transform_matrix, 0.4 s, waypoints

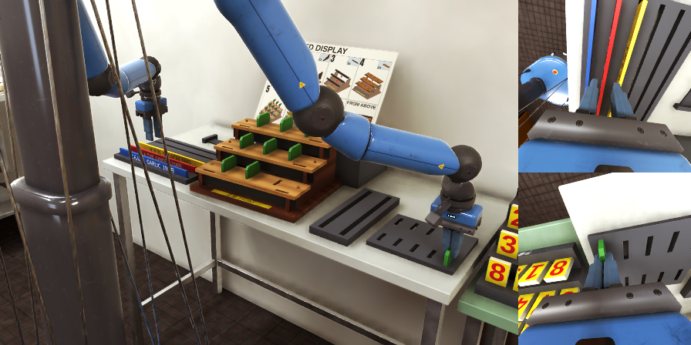R 383 -626 41, 17 -3 -99, 17 99 0, 7. L 542 351 102, 0 0 -100, 98 -18 0, 27. Base. Camera -677 -716 636, 81 44 -39, 48 -88 0
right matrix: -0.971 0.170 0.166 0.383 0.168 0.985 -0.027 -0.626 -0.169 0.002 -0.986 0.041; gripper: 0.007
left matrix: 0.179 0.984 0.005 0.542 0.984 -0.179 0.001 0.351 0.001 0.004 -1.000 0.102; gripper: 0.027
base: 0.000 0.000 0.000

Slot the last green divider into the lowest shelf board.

right matrix: -0.971 0.170 0.167 0.385 0.168 0.985 -0.028 -0.611 -0.169 0.001 -0.986 0.074; gripper: 0.000
left matrix: 0.179 0.984 0.005 0.542 0.984 -0.179 0.000 0.351 0.001 0.005 -1.000 0.102
